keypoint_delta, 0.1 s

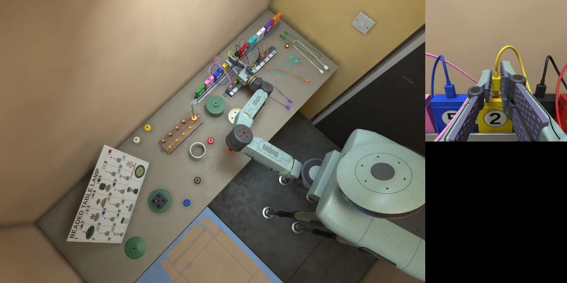R 108 1295 740, -71 4 70, 70 0 71, 12. Base. Camera 1440, 1 97 23, 100 -1 0

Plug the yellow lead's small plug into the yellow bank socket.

R499502500507500509491500492 B500500500
